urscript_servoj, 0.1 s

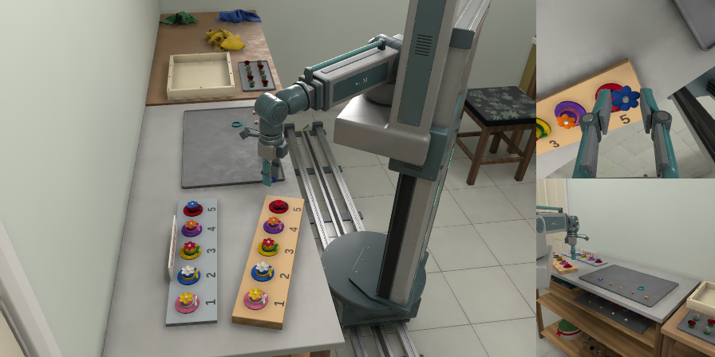R joints -63 86 5 5 0 -86 68, 262 418 108, 0 0 -100, -8 -100 0, 32. Torso joints 656. Base. Camera -261 1426 944, 38 -71 -59, -89 -46 0
servoj([-1.1039, 1.5065, 0.005, 0.005, -0.0047, -1.5070, 1.1833])
rq_move(169)
set_torso([0.656])
set_base([0.000, 0.000, 0.0000])

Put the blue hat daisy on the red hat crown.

servoj([-1.1884, 1.5071, 0.007, 0.007, 0.0018, -1.5024, 1.2864])
rq_move(255)
set_base([0.000, 0.000, 0.0002])
